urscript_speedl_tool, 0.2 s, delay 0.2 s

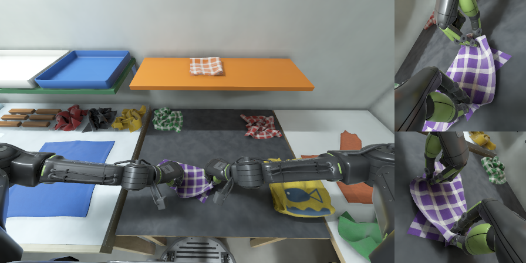R 59 578 249, 0 100 0, -69 0 72, 0, tips 16 40 125, 25 50 125, 8 51 126, -10 43 56, -22 41 51. L -83 593 244, 0 100 1, -75 1 -66, 0, tips 14 -39 126, 24 -50 126, 5 -50 126, -10 -40 61, -21 -40 56. Base. Camera 610, 0 75 66, 100 0 0

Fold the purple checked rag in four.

speedl(in_tool([0.000, 0.000, 0.000, 0.00, 0.00, 0.00]), a=5) # right
rq_move(255) # right
set_thumb([0.000, 0.000, 0.000]) # right
set_index([0.000, 0.000, 0.000]) # right
set_middle([0.000, 0.000, 0.000]) # right
set_ring([0.000, 0.000, 0.000]) # right
set_little([0.000, 0.000, 0.000]) # right
speedl(in_tool([-0.003, 0.002, -0.014, 0.00, 0.00, 0.00]), a=5) # left
rq_move(255) # left
set_thumb([0.000, 0.000, 0.000]) # left
set_index([0.000, 0.000, 0.000]) # left
set_middle([0.000, 0.000, 0.000]) # left
set_ring([0.000, 0.000, 0.000]) # left
set_little([-0.001, -0.003, -0.007]) # left
set_base([0.000, 0.000, 0.00])
